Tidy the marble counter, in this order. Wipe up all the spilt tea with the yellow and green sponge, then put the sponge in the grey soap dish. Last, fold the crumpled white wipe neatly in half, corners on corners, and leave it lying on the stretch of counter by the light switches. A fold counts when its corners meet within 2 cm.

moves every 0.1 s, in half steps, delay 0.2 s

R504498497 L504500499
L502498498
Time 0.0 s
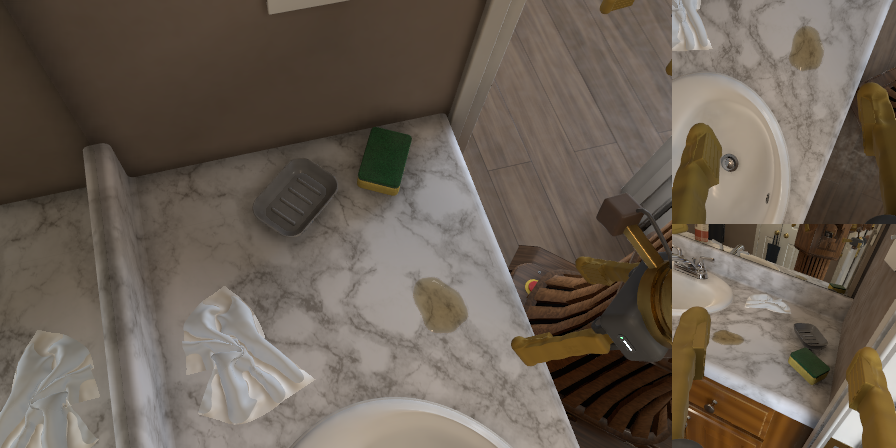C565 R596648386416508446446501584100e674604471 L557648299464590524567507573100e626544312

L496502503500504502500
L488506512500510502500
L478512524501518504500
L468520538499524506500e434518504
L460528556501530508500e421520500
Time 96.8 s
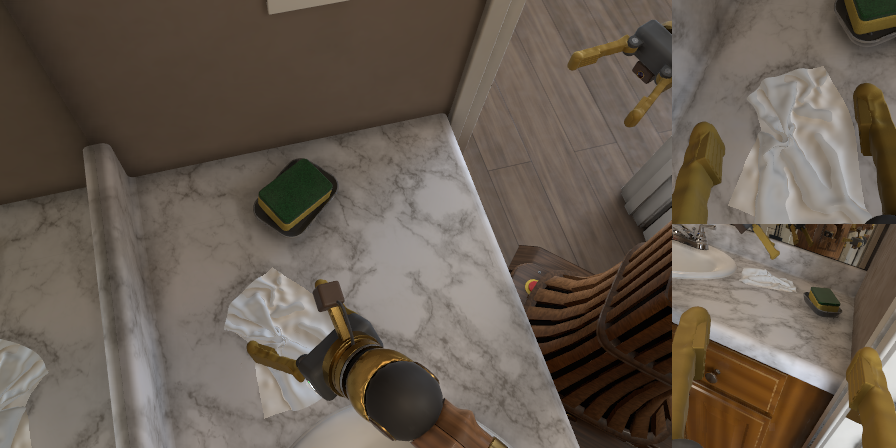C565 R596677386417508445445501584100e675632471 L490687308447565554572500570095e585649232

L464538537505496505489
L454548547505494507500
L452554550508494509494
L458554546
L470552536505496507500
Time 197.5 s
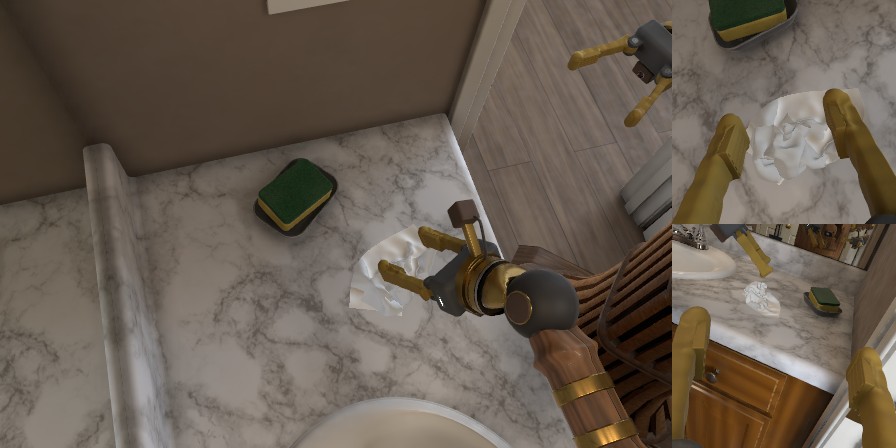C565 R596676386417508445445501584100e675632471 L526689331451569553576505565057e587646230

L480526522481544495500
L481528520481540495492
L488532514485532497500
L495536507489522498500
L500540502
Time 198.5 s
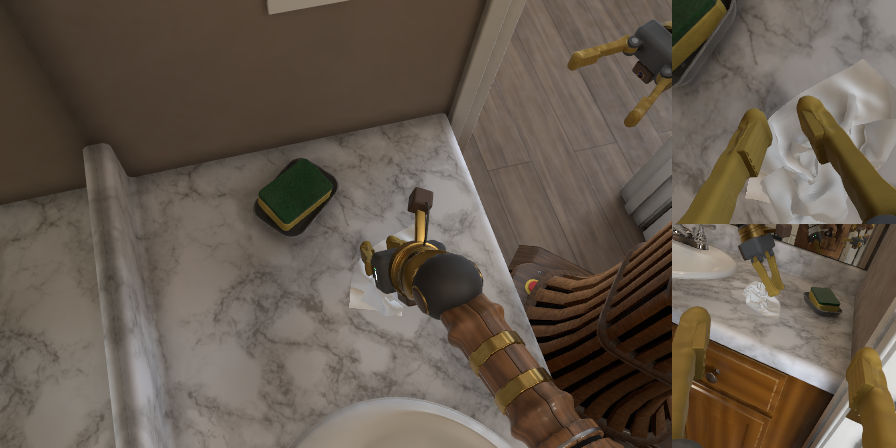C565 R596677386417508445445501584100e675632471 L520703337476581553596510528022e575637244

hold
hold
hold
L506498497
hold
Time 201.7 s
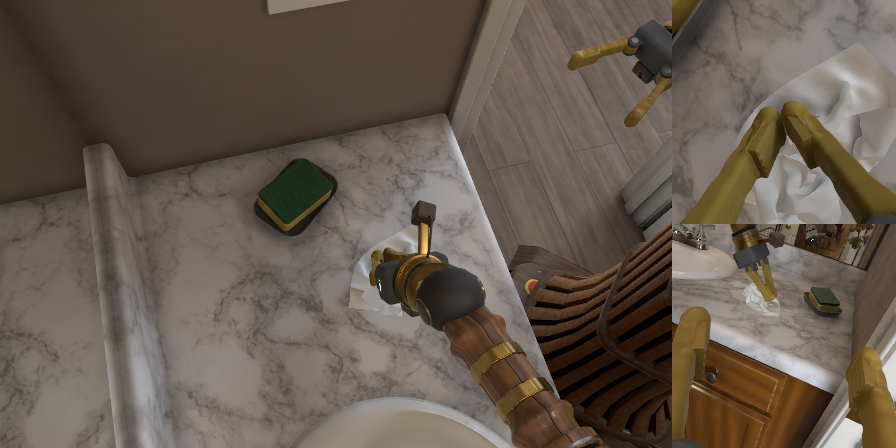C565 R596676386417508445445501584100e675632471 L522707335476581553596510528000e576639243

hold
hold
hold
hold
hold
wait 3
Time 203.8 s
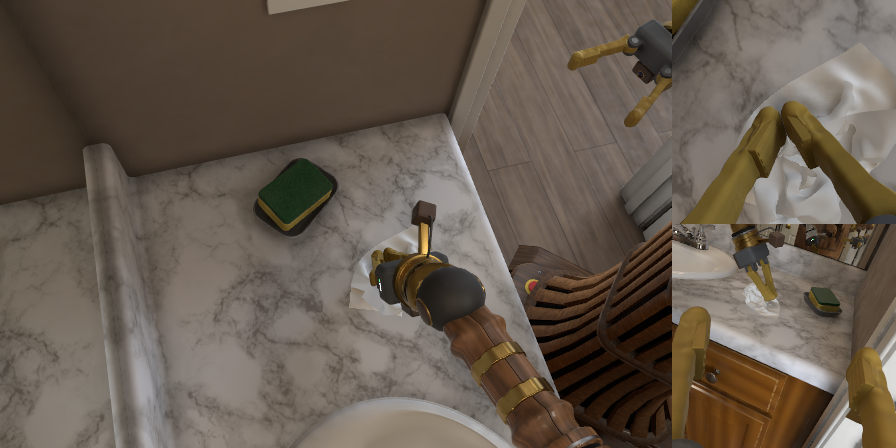C565 R596677386417508445445501584100e675632471 L522707335476581553596510528000e576639243

L507490505504500497500
L512482510505500493500
L517476517508500486500
L525476526510500480500
L530480531512500475500
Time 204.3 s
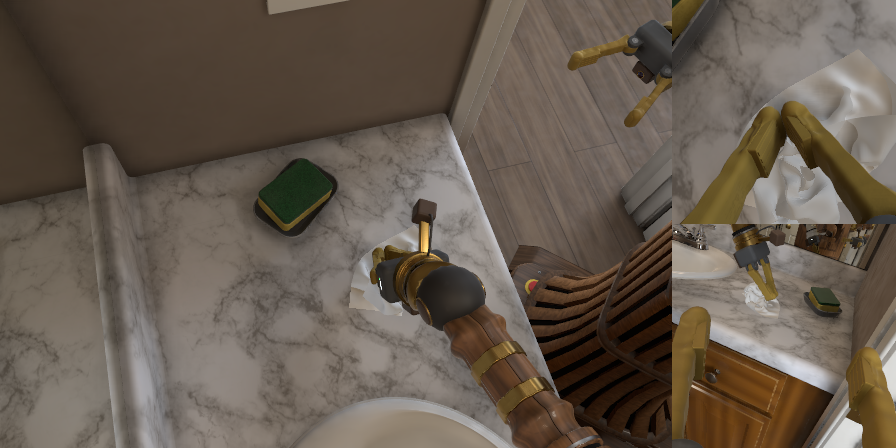C565 R596677386417508445445501584100e675632471 L522706336477581555596508528000e576638243

L533486537513500471500
L536492538512500467500
L536500540510500466500
L534506539506500466500
L531510537504500467500
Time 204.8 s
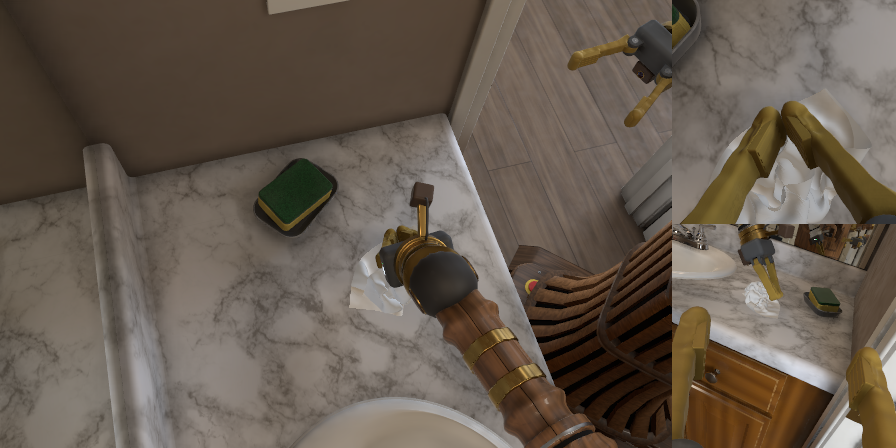C565 R596677386417508445445501584100e675632471 L527703343491579561595489528000e574638246

L526512532502498469500
L523512524502498475500
L517508517501500482500
hold
hold
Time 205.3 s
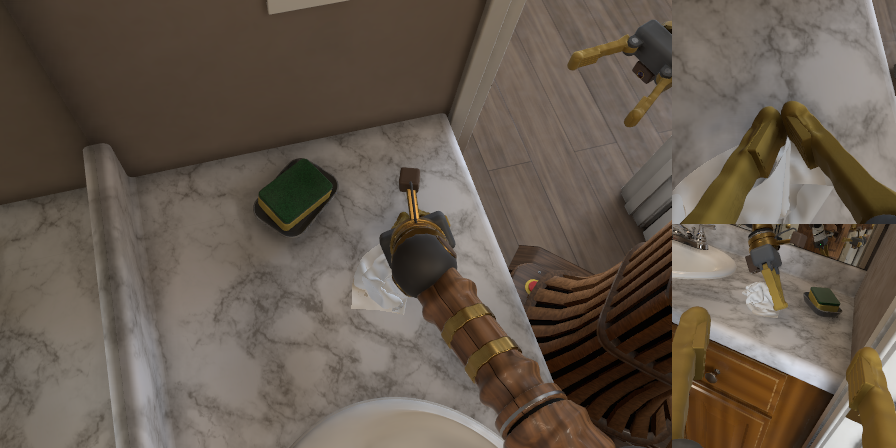C565 R596677386417508445445501584100e675632471 L533705351509577563590467528000e569639253

hold
hold
hold
hold
hold
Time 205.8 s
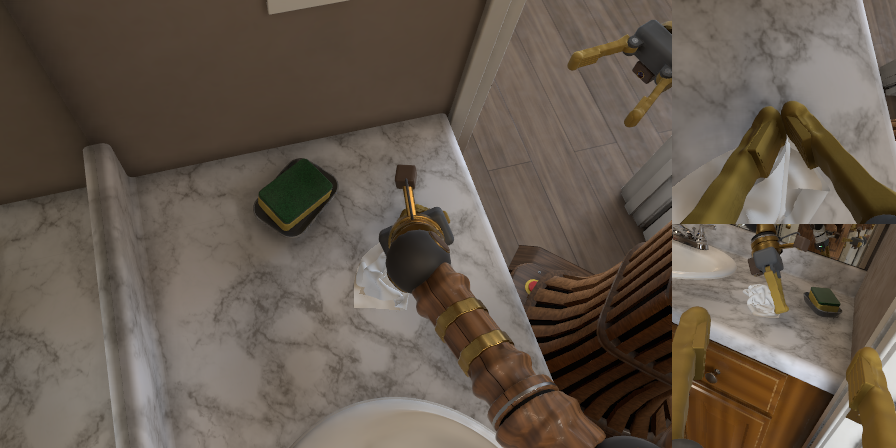C565 R596676386417508445445501584100e675632471 L534706352512577563589463528000e568639254

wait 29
L506504501
L509510504500498500510
hold
L508502501500500500518
L506496499
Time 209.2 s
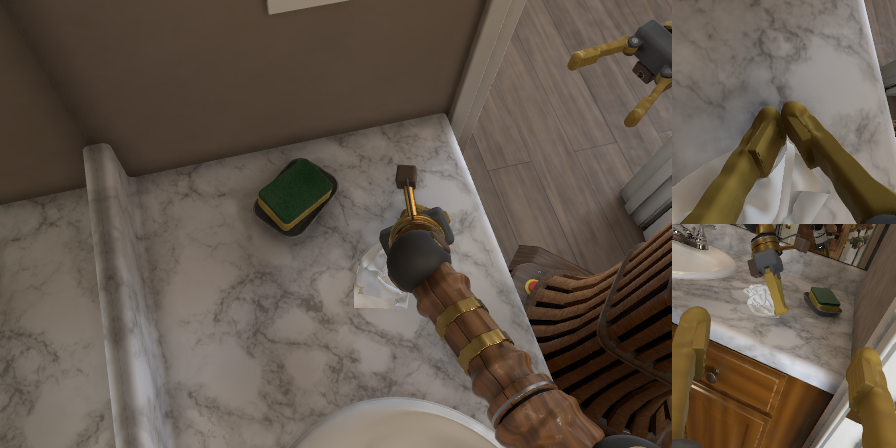C565 R596677386417508445445501584100e675632471 L534707352512577563589463528004e568639254

L506492499
L504488501
L505482503
L505470505500498502500
L505458505499496504512
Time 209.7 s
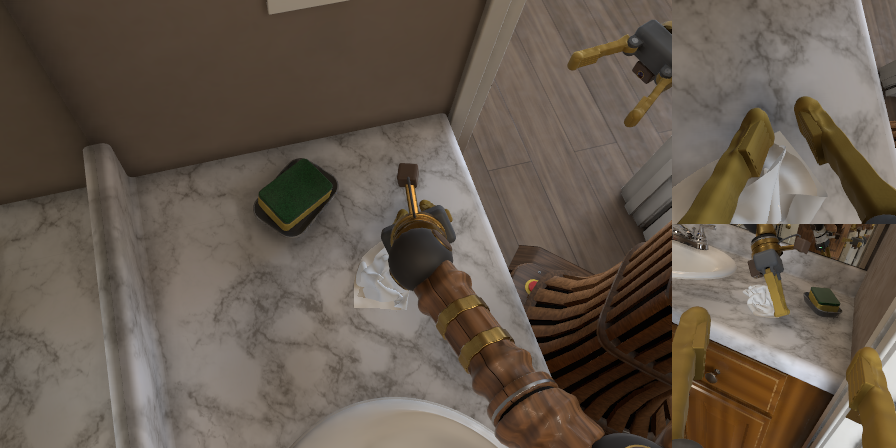C565 R596677386417508445445501584100e675632471 L534706353512577563589463528018e568639255

L501452494500490510500
L496454476501482516527
L490458457500474522500
L485460444501468528519
L484460436502466530500
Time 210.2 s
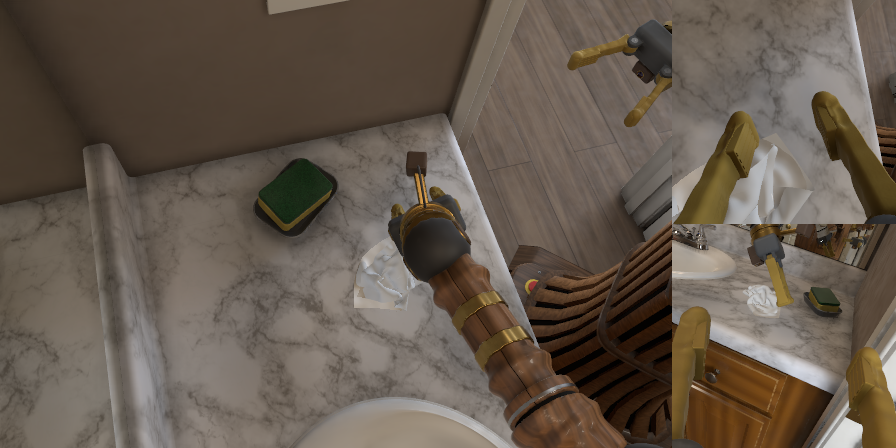C565 R596677386417508445445501584100e675632471 L534698352504577564589468533046e570636252

L484462434502466532520
L484462434502466532500
L486462434502466532519
L486462435502466530500
L487464439501468528509
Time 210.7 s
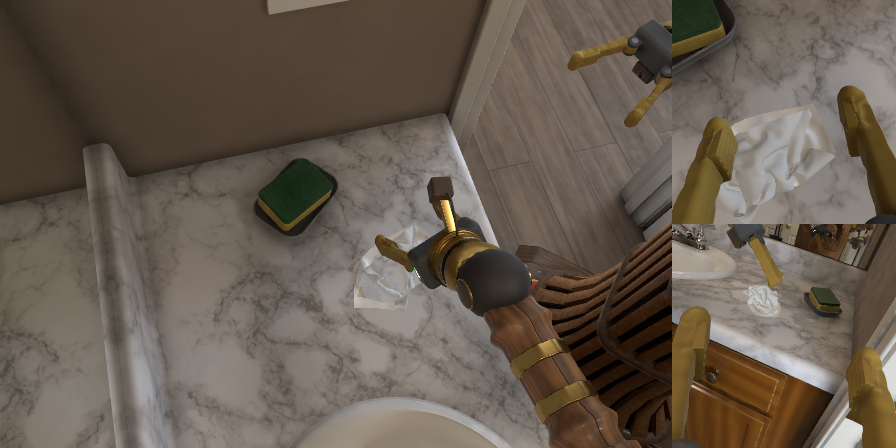C565 R596676386417508445445501584100e675632471 L529691340472573562583487554079e581636238

L489470449502472524500
L491476463501480518500
L496486476
L500492488499494506500
L503496493500498502500
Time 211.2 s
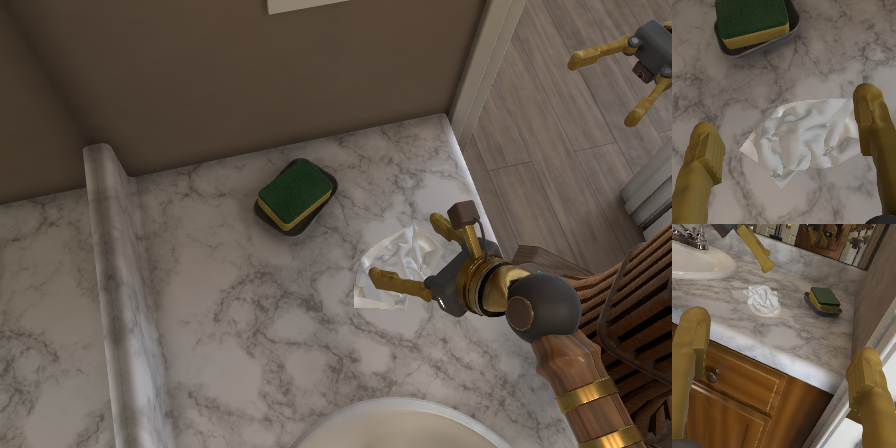C565 R596676386417508445445501584100e675632471 L526685330448565555572499569095e589646229

hold
hold
hold
L501502496500502500492
L499506494500504500470
L495514493500508500500
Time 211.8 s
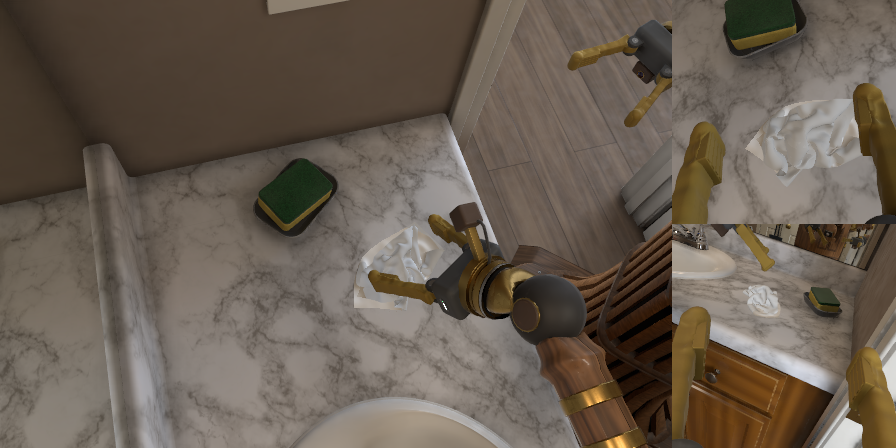C565 R596676386417508445445501584100e675632471 L526684329446564555572500570095e590648228

L488518492500512500466
L484522491500516500500
L484524491500518498463
L484526491500518498500
L484526491500518500474
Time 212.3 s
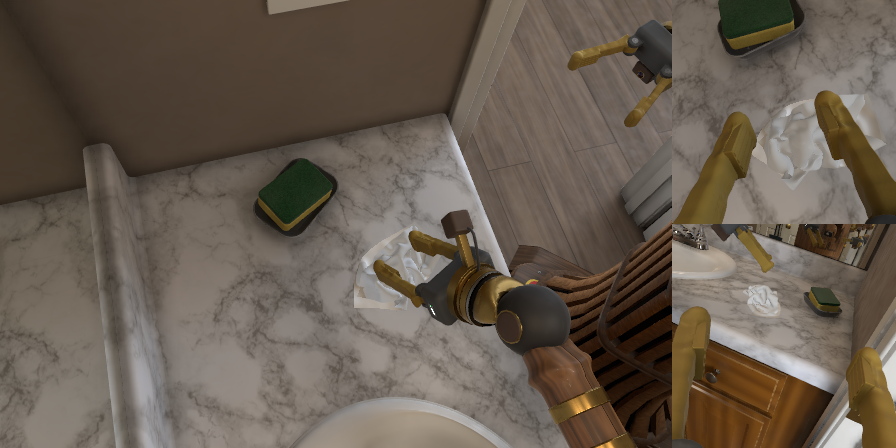C565 R596677386417508445445501584100e675632471 L524687329450564558576500565042e590648228

L484528491500516502500
L488530490500514502493
L492534491500510500500
L496536491
L500536490
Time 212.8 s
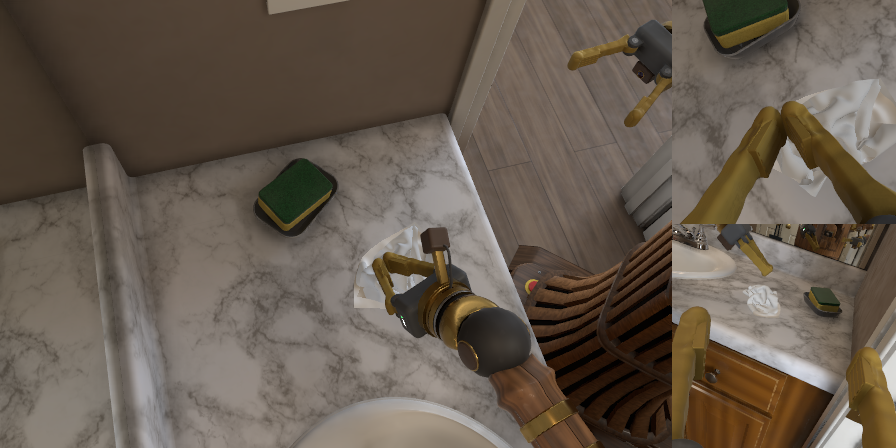C565 R596677386417508445445501584100e675632471 L520694328457564564583500555000e589647229

L501534486
L501528482
L500522480
L502518477
L502516479
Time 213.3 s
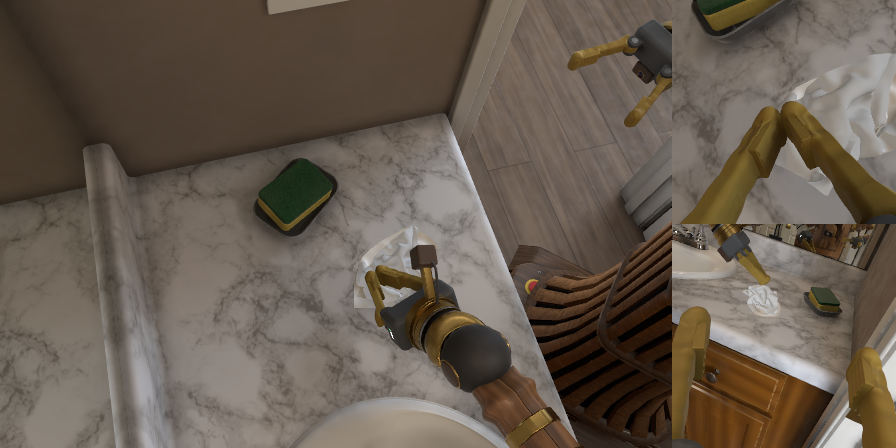C565 R596676386417508445445501584100e675632471 L518701326459564565585500553000e588647229

L503512481
L503508485
hold
hold
hold
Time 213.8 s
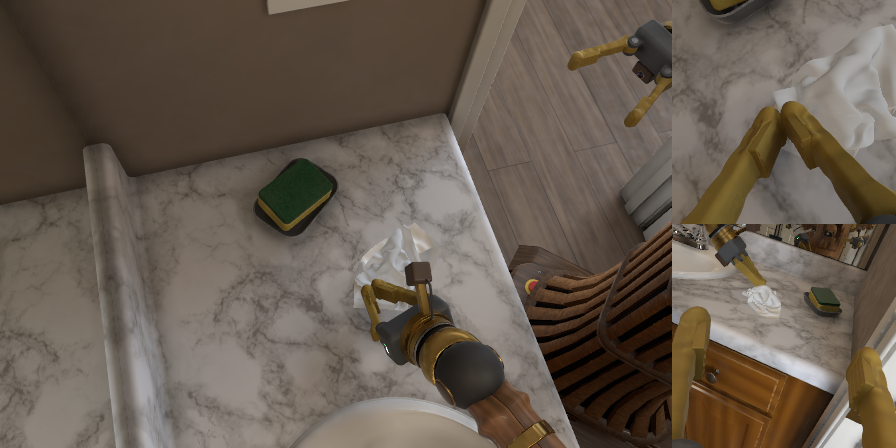C565 R596677386417508445445501584100e675632471 L517705323459564565585500553000e589649228

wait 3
L508492497
L510484498
L510472498
L512462500500500500510
L514456501500494500500
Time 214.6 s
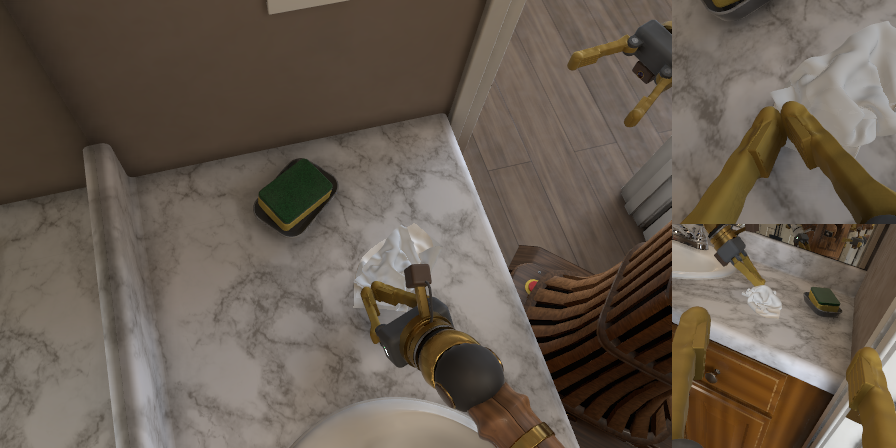C565 R596677386417508445445501584100e675632471 L517704322459564565584500554000e590650228

L517454503500488500533
L521456506500476498500
L522456510500468500540
L525456512500460500528
L525458514500456500540
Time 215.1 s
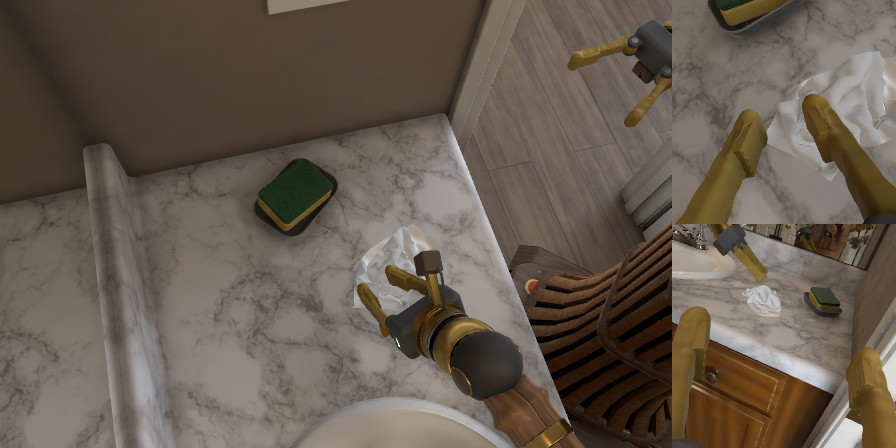C565 R596676386417508445445501584100e675632471 L519697323455565562581500558035e592651227

L525460512500454500500
L523460512500456502520
L518468509500464502500
L513476506500474502500
L508486501
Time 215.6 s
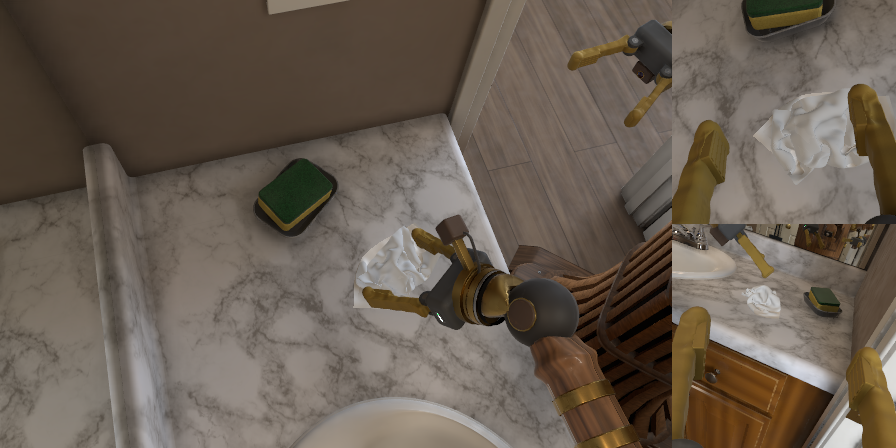C565 R596677386417508445445501584100e675632471 L523689326439565546561500580094e589646229

hold
hold
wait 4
L503498493
hold
hold
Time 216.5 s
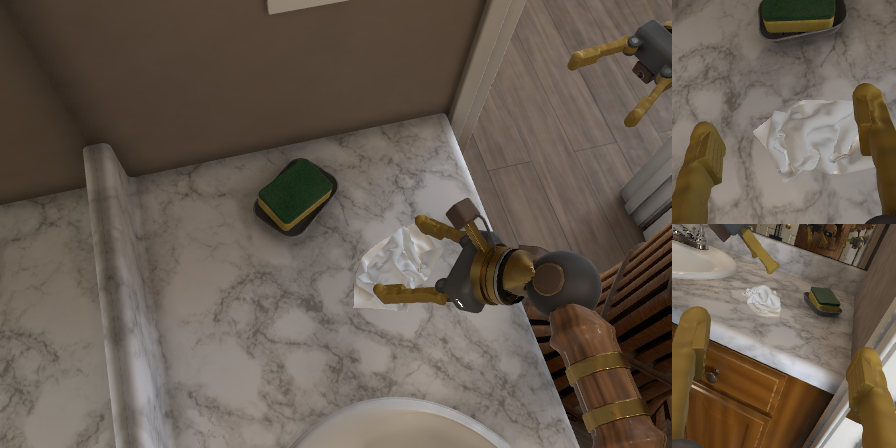C565 R596677386417508445445501584100e675632471 L525686327434564539551501586095e586642232

hold
hold
L499500496504500497500
L495502493509502492494
L488504490517506485500
L481504487525510479492
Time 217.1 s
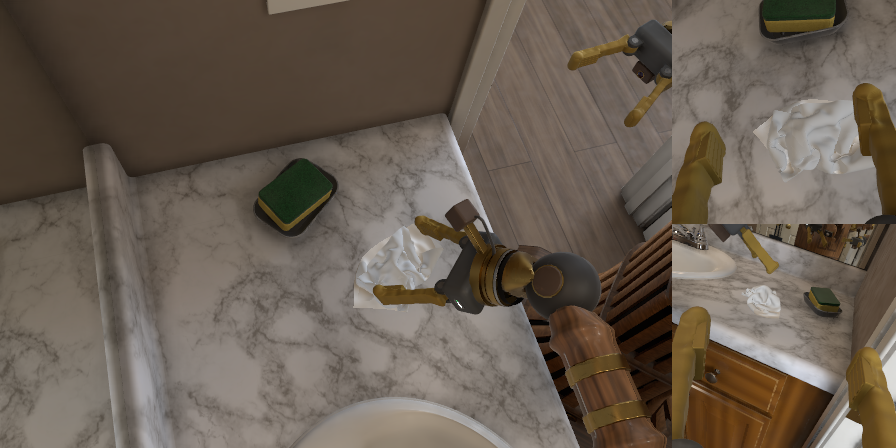C565 R596676386417508445445501584100e675632471 L525686327434564539551500586095e586642232

L477504486532514476500
L473504485536514473495
L473504485538516473500
L474504482538514473495
L477502484536514473500
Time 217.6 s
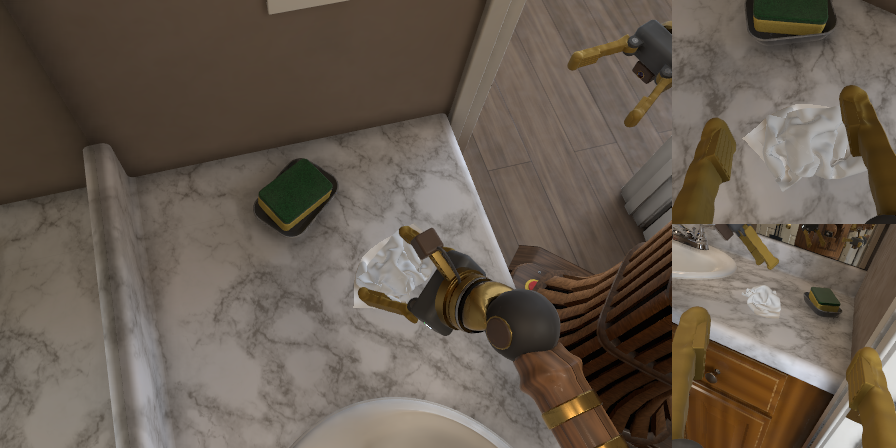C565 R596677386417508445445501584100e675632471 L520688325449565556556475579079e590648228

L476502482536514473495
L477502484533514471500
L477506486531512470496
L480512491526510465500
L485518495523510461495
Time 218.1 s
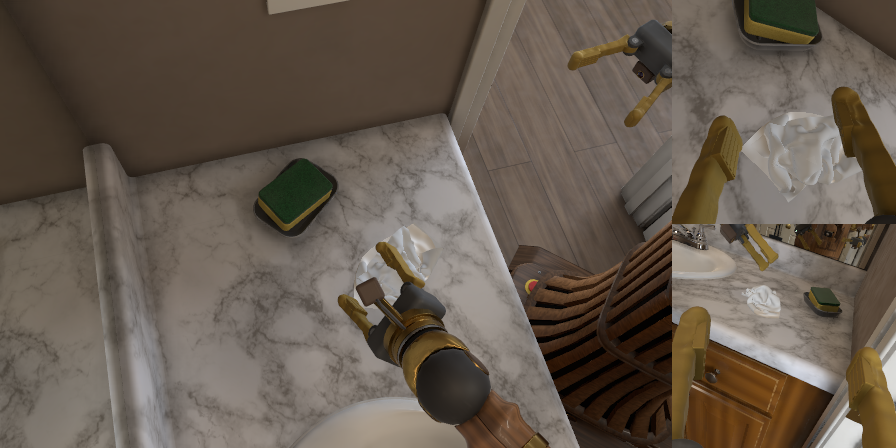C565 R596676386417508445445501584100e675632471 L513690322469558575555446564066e590649228

L487520498519510458500
L487522498518510456496e426494573
L488522500516510456500e426518575
L490524500516510456496e430542574
Re496508501 L491526498514510457500e435556577
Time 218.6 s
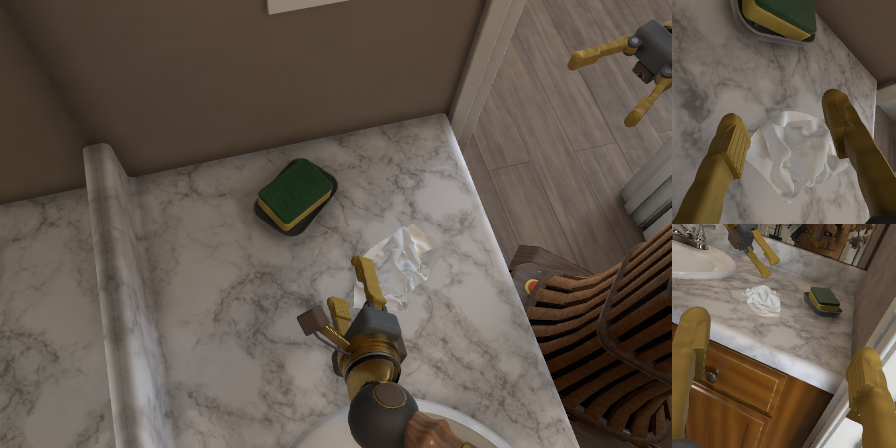C565 R596677386417508445445501584100e675632471 L509694322490552585540424551056e582645235

L493526497513508459500e439564578
L495522497510506466500e450558572
L499518496508504476500
L502510498506502487500
hold
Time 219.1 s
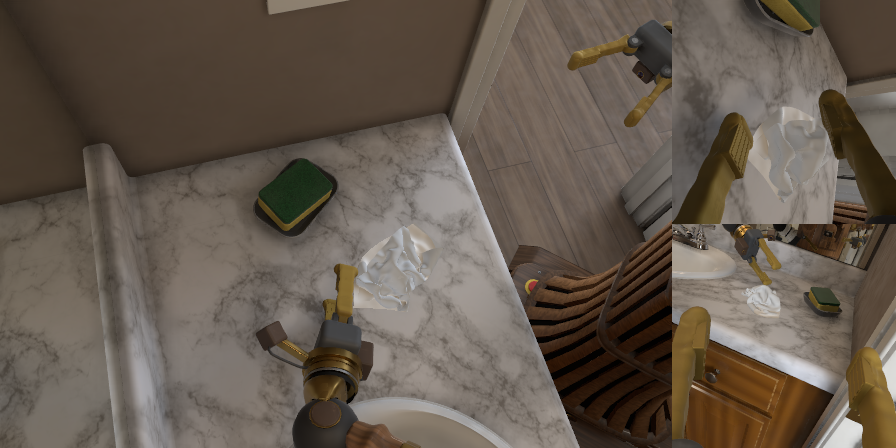C565 R596677386417508445445501584100e675632471 L506699322510544589520411542052e573654245

L504500499500500498500
hold
hold
hold
hold
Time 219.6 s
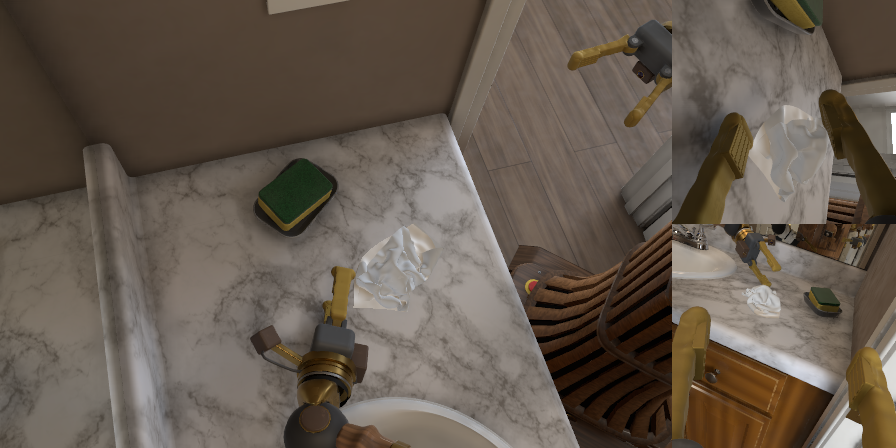C565 R596676386417508445445501584100e675632471 L506700322512543590516410541052e572656247

hold
hold
L506496501
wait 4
L506496499499500504500
L506492501496498511503
L509484502492494522500
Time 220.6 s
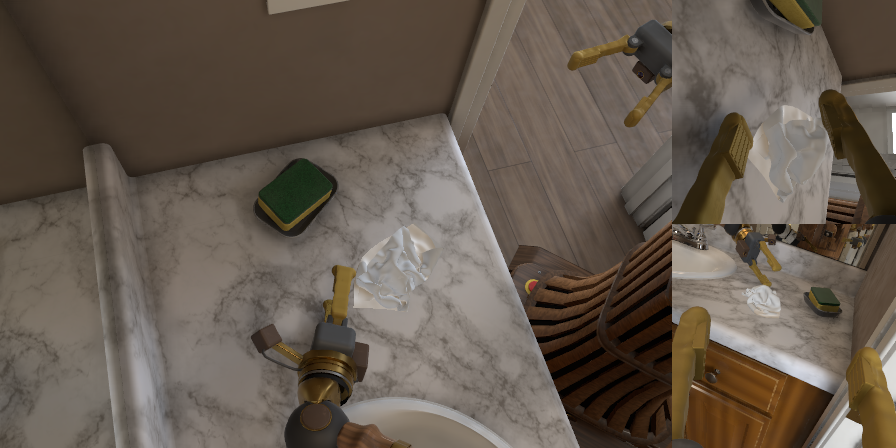C565 R596677386417508445445501584100e675633471 L506700322512543590516410541052e572656247

L511476504487492531504
L513470504485490539500
L513468506481490542500
L513472506477490541500
L516478507475492539500
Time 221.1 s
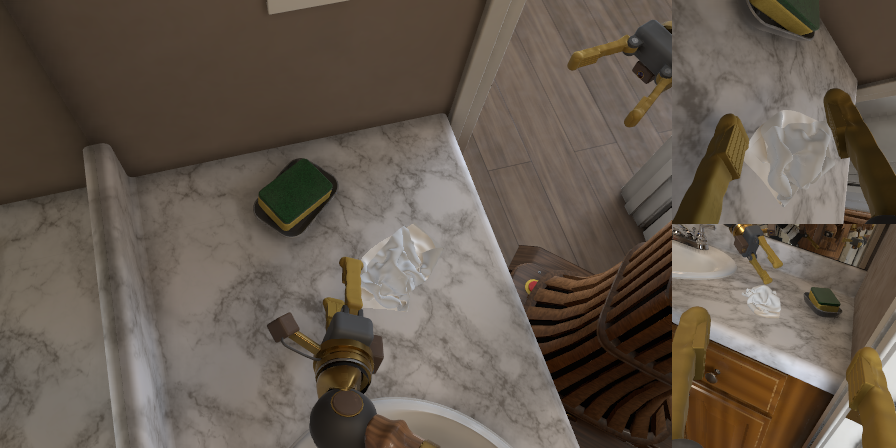C565 R596676386417508445445501584100e675633471 L507697323499550587530418548058e576653241

L518486509470494534500
L521496512465494531500
L521500512460494528500
L523504512458496528500
L521502512458496528500
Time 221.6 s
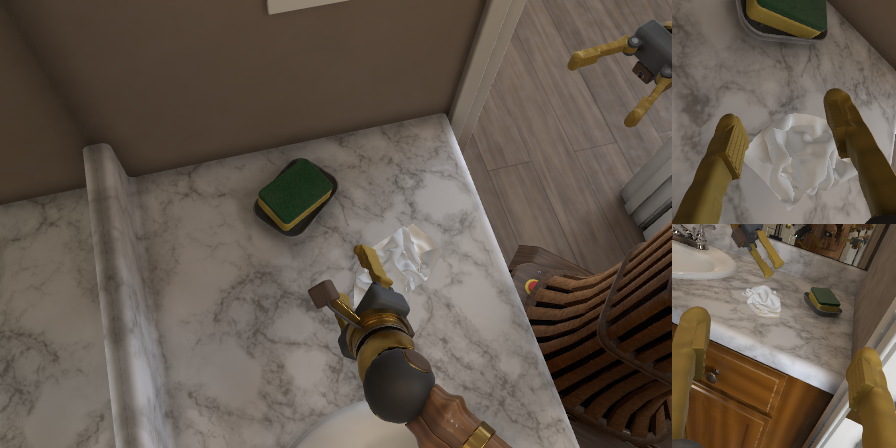C565 R596676386417508445445501584100e675633471 L510694325480564574546439565058e582650235

L521502512458496526503e467492531
L521502512458494526500e463488539
L520504510458494526500
L520504510458494526500
L520504509460496526500
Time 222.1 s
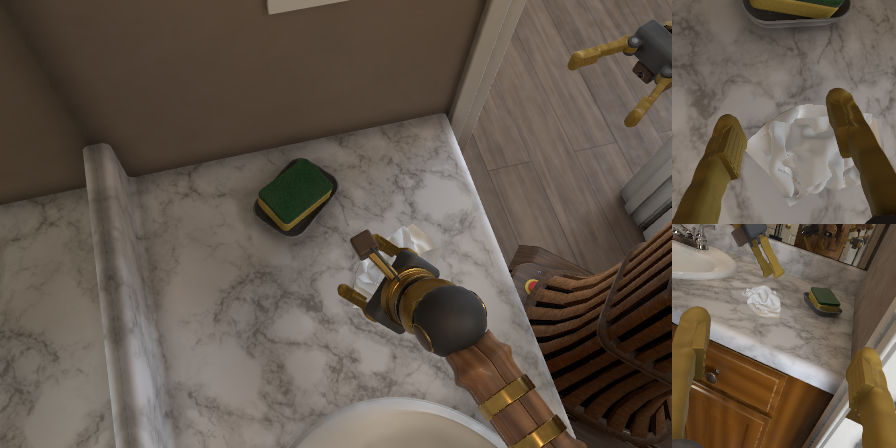C565 R596676386417508445445501584100e675632471 L514695328465578552553470580061e581647235

L516510507467496520500
L513520506474496515500
L509532502485498509500
L506540501
L504546497498500502500
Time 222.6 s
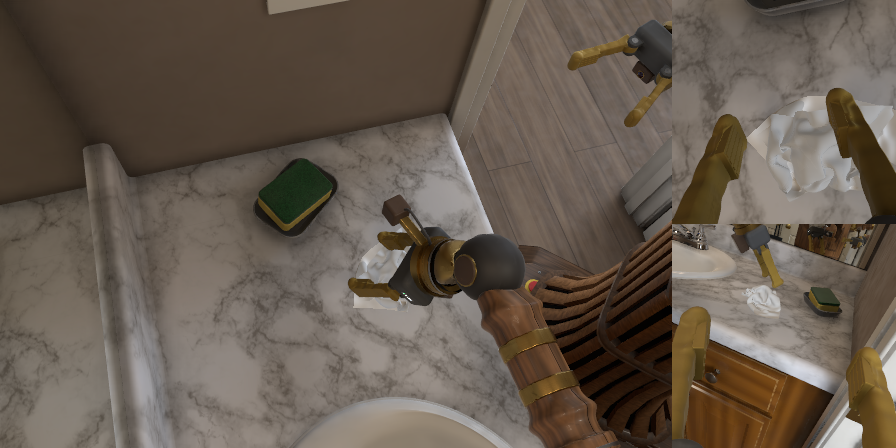C565 R596677386417508445445501584100e675632471 L517697330451581532553498585061e577645240

L504544497500500500496
L504538499
L504530501500500500493
L505522503
L507516503500500500496
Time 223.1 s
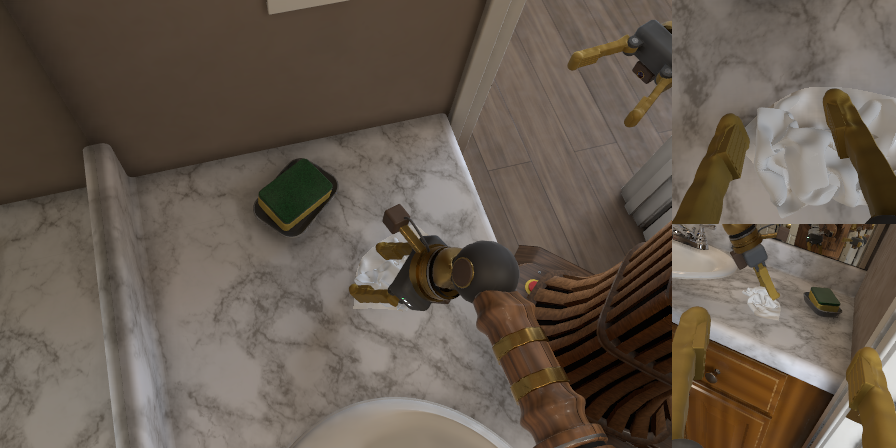C565 R596677386417508445445501584100e675632471 L517706330450581530553500585054e576647242

L507512503
L507508503500500500497
L507506503
L506508501
hold
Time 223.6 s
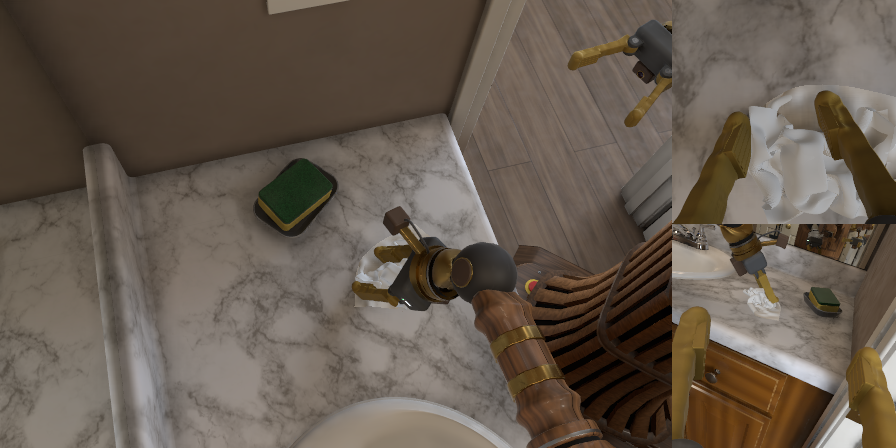C565 R596676386417508445445501584100e675632471 L518709331450581531552500585046e575647243

hold
hold
hold
hold
hold
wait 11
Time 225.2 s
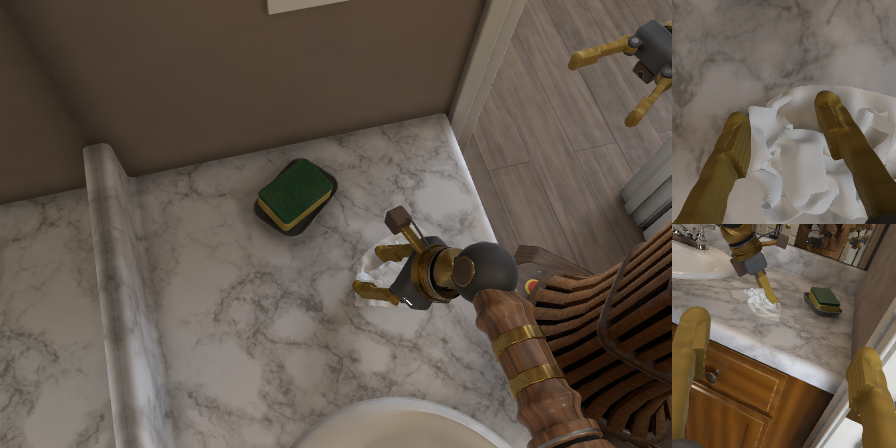C565 R596676386417508445445501584100e675632471 L518709331450581531553500585046e575647243

L504508497500500498509
hold
L504508497
hold
L504508497500500500508
hold
L503508495500500498509
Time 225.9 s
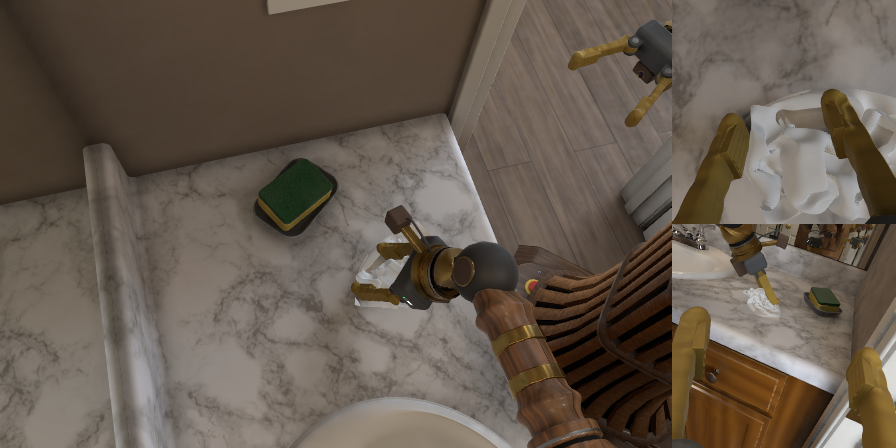C565 R596676386417508445445501584100e675632471 L518709331450581531553500585054e575647243

L503508495
L503508495498498498508
hold
L503506495500500498509
L504506497
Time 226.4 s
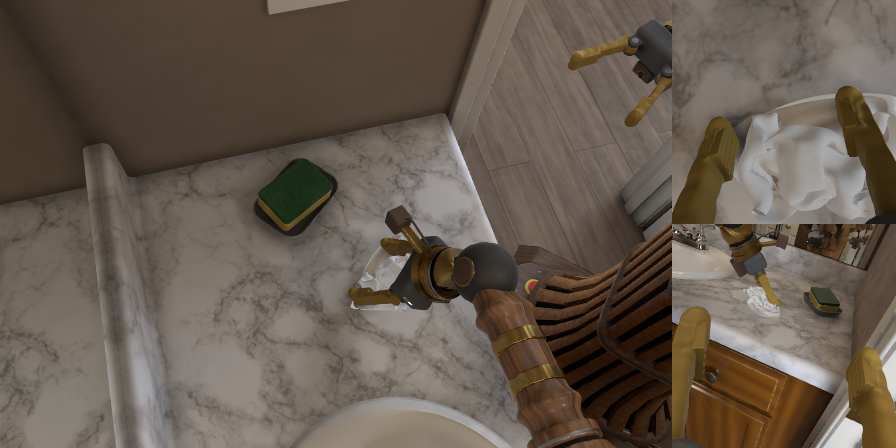C565 R596676386417508445445501584100e675632471 L518709331450581531553500585077e575647243

hold
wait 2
L504500497
L504494497
L502480498
L502466498500500500495
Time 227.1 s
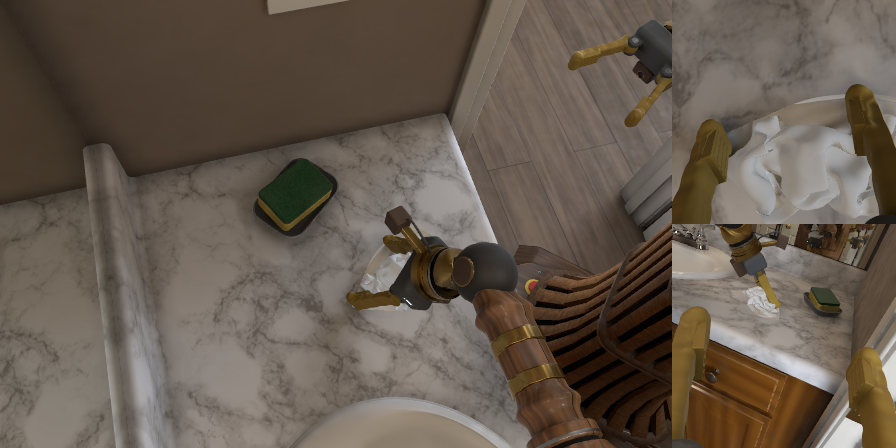C565 R596676386417508445445501584100e675632471 L518709331450581531553500585086e575647243

L504452497
L509446496500500500485
L517440493500500502500
L528436489503502506484
L550434483506504511500
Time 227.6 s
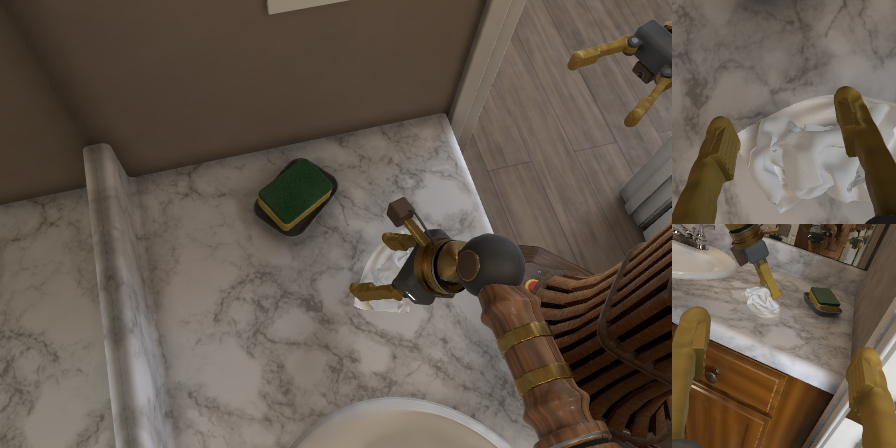C565 R596676386417508445445501584100e675632471 L518702331450581531553500585071e575646242

L571436477512506518480
L589442473517508523500
L594448470517508527489
L581458475515508524500
L562470482511506516500
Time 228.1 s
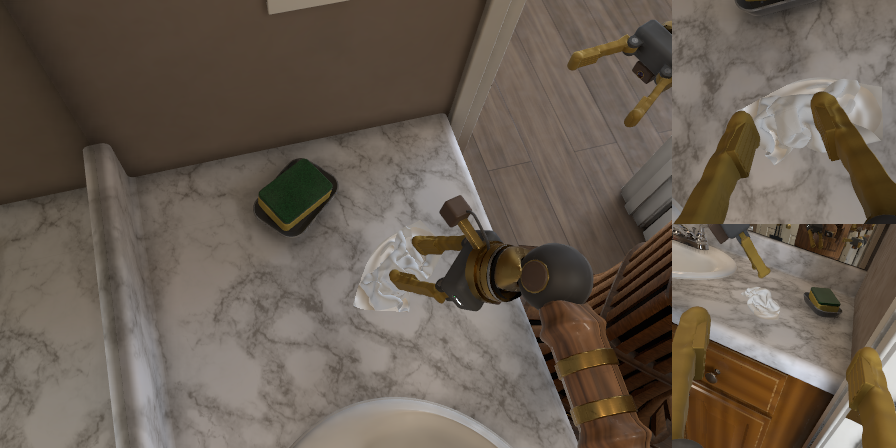C565 R596676386417508445445501584100e675632471 L530689327443573538556500583038e584647233

L537484489508504509500
hold
hold
L504498497500500500500
hold
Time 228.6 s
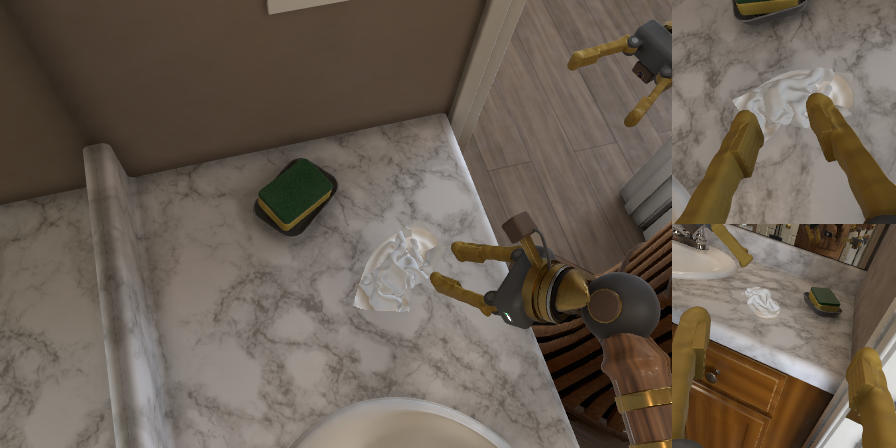C565 R596676386417508445445501584100e675633471 L540684324438564545558500581035e595651224

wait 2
L495504505498500498504
L486512511497502494513
L470526524492502489500
L456536535489502484511
L441544545486502480500e397468590
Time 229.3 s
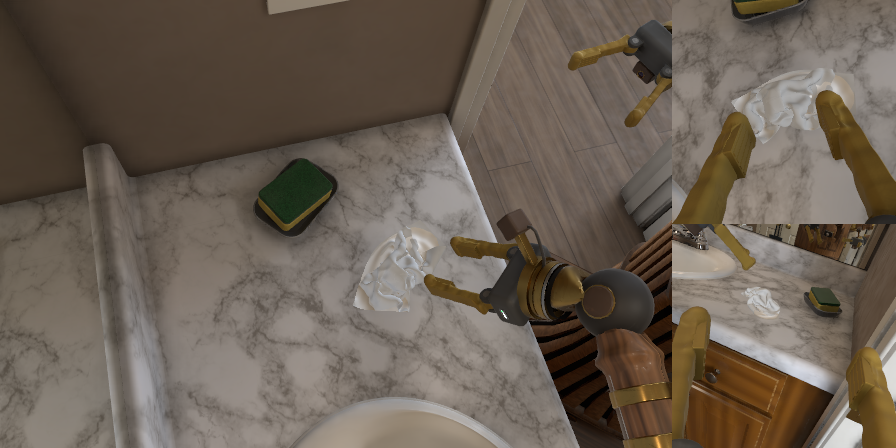C565 R596676386417508445445501584100e675632471 L538686325439566544559500581048e594651225

L436550551484504479508
L442552547486504480500
L452550539488502482500
L468546526492502489500
L481544516495500493500
